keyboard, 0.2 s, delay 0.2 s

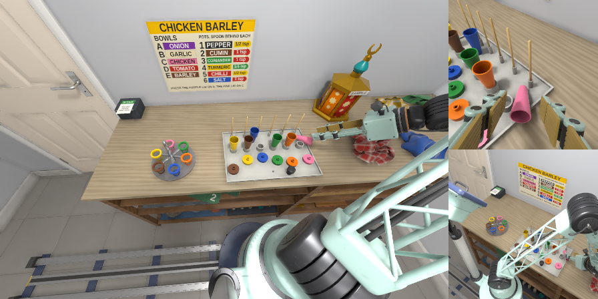R 458 534 476, -59 70 39, 67 16 72, 61. Base. Camera 636, 0 81 58, 100 0 0

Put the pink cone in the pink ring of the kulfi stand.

> a3 f20 s2
